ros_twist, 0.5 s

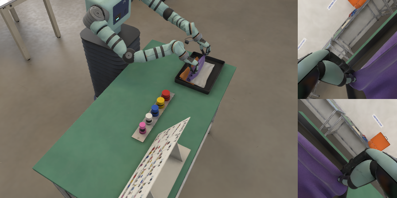R 687 -87 91, 23 -1 -97, 97 -1 23, 0, tips 14 28 104, 19 39 104, 3 38 105. L 689 112 91, 24 0 -97, -97 0 -24, 0, tips 13 -32 105, 18 -43 106, 4 -42 106. Base. Camera 970 -1185 1103, -32 57 -76, 87 49 0

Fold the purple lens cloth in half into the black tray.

right_twist: {linear: {x: 0.028, y: -0.002, z: -0.042}, angular: {x: 0.01, y: -0.01, z: 0.00}}
right_gripper: {position: 0.000}
right_thumb: {thumb_x: 0.000, thumb_y: 0.000, thumb_z: 0.000}
right_index: {index_x: 0.000, index_y: 0.000, index_z: 0.000}
right_middle: {middle_x: 0.000, middle_y: 0.000, middle_z: 0.000}
left_twist: {linear: {x: 0.028, y: -0.001, z: -0.042}, angular: {x: 0.00, y: 0.00, z: 0.00}}
left_gripper: {position: 0.000}
left_thumb: {thumb_x: 0.000, thumb_y: 0.000, thumb_z: 0.000}
left_index: {index_x: 0.000, index_y: 0.000, index_z: 0.000}
left_middle: {middle_x: 0.000, middle_y: 0.000, middle_z: 0.000}
cmd_vel: {linear: {x: 0.000, y: 0.000}, angular: {z: 0.000}}
